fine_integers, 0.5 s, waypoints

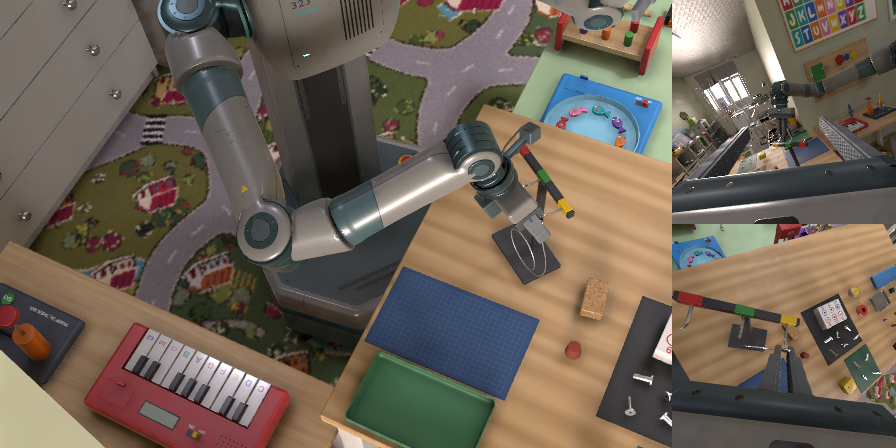R 623 139 222, 19 38 -91, 98 2 21, 11. L 390 367 422, 51 -86 -7, -84 -48 -24, 128. Camera 1266 -343 1597, -51 12 -86, 40 91 -11
62311,13894,22244,-20208,-21556,-6257,1061,39035,36734,42238,15902,-11763,17009,12800

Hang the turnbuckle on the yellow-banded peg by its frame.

62290,14549,21768,-20206,-21552,-6253,0,39054,36777,42225,15899,-11774,17017,12800
